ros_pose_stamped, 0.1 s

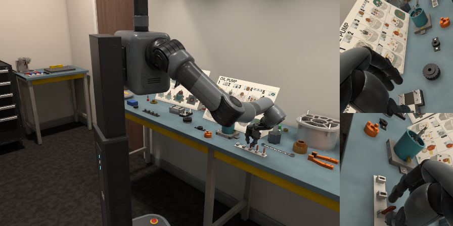R 528 -229 865, 1 8 -100, 18 98 9, 5, tips 17 31 124, 25 62 125, 6 44 75, -13 40 66. L 393 378 1039, 0 0 -100, -70 71 0, 35, tips 17 -21 124, 26 -72 125, 6 -72 125, -13 -41 67. Base. Camera -371 -1119 1443, 42 84 -34, 90 -44 1
right_pose: {position: {x: 0.5278, y: -0.2291, z: 0.8648}, orientation: {x: 0.089, y: 0.995, z: 0.043, w: 0.002}}
right_gripper: {position: 0.0051}
right_thumb: {thumb_x: 0.0167, thumb_y: 0.0314, thumb_z: 0.1238}
right_index: {index_x: 0.0249, index_y: 0.0621, index_z: 0.1249}
right_middle: {middle_x: 0.0056, middle_y: 0.0440, middle_z: 0.0746}
right_ring: {ring_x: -0.0131, ring_y: 0.0399, ring_z: 0.0663}
left_pose: {position: {x: 0.3931, y: 0.3781, z: 1.0385}, orientation: {x: 0.378, y: -0.926, z: 0.001, w: 0.003}}
left_gripper: {position: 0.0349}
left_thumb: {thumb_x: 0.0167, thumb_y: -0.0211, thumb_z: 0.1236}
left_index: {index_x: 0.0258, index_y: -0.0725, index_z: 0.1249}
left_middle: {middle_x: 0.0056, middle_y: -0.0724, middle_z: 0.1246}
left_ring: {ring_x: -0.0131, ring_y: -0.0406, ring_z: 0.0665}
base: {forward: 0.0000, left: 0.0000, turn_left: 0.000}

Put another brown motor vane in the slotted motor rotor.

right_pose: {position: {x: 0.5279, y: -0.2290, z: 0.8651}, orientation: {x: 0.089, y: 0.995, z: 0.043, w: 0.003}}
right_gripper: {position: 0.0004}
right_thumb: {thumb_x: 0.0167, thumb_y: 0.0354, thumb_z: 0.1238}
right_index: {index_x: 0.0244, index_y: 0.0580, index_z: 0.1249}
right_middle: {middle_x: 0.0056, middle_y: 0.0442, middle_z: 0.0740}
right_ring: {ring_x: -0.0133, ring_y: 0.0400, ring_z: 0.0658}
left_pose: {position: {x: 0.3931, y: 0.3782, z: 1.0385}, orientation: {x: 0.378, y: -0.926, z: 0.001, w: 0.003}}
left_gripper: {position: 0.0350}
left_thumb: {thumb_x: 0.0168, thumb_y: -0.0212, thumb_z: 0.1236}
left_index: {index_x: 0.0262, index_y: -0.0725, index_z: 0.1249}
left_ring: {ring_x: -0.0133, ring_y: -0.0408, ring_z: 0.0666}
base: {forward: 0.0001, left: 0.0000, turn_left: 0.000}
